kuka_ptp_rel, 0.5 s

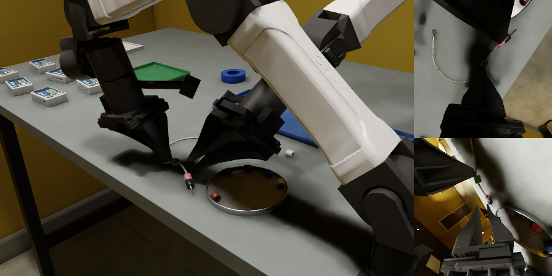R joints 65 53 67 7 83 -85, 367 292 41, 23 76 -60, -34 -51 -79, 17. L joints -3 47 63 81 81 0, 435 294 25, -18 -18 -97, -8 98 -16, 0. Camera -32 698 358, 61 -65 -45, -75 -66 -5

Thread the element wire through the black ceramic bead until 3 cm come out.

; hold
